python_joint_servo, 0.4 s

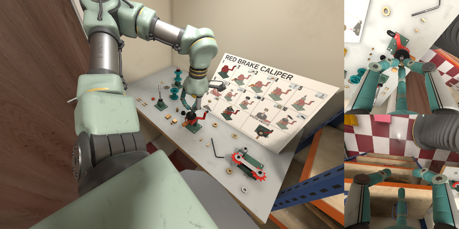R joints 110 72 -75 124 -127 151 100, 328 -361 235, 0 0 -100, 26 96 0, 55, tips 0 -35 147, 30 18 147, -31 18 147. L joints -32 120 33 125 -96 88 -88, 367 341 140, 0 0 -100, -36 -93 0, 12, tips 0 13 146, 12 -7 146, -13 -7 147. Torso joints 319. Base. Head 55 46. Camera 71 66 505, 40 57 -72, 82 -57 0
right.servo_j([1.918, 1.263, -1.311, 2.158, -2.221, 2.633, 1.749])
right.gripper.move(0.055)
right.move_thumb(0.000, -0.035, 0.147)
right.move_index(0.030, 0.018, 0.147)
right.move_middle(-0.031, 0.018, 0.147)
left.servo_j([-0.560, 2.091, 0.574, 2.188, -1.681, 1.528, -1.536])
left.gripper.move(0.012)
left.move_thumb(0.000, 0.013, 0.146)
left.move_index(0.012, -0.007, 0.146)
left.move_middle(-0.013, -0.007, 0.147)
torso.move(0.319)
base.move(0.000, 0.000, 0.000)
head.move(0.960, 0.800)

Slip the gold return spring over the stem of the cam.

right.move_index(0.030, 0.019, 0.147)
right.move_middle(-0.031, 0.018, 0.146)
left.servo_j([-0.571, 2.089, 0.572, 2.193, -1.688, 1.516, -1.524])
left.gripper.move(0.000)
left.move_thumb(0.000, 0.007, 0.143)
left.move_index(0.005, -0.003, 0.142)
left.move_middle(-0.006, -0.003, 0.143)
head.move(0.957, 0.800)
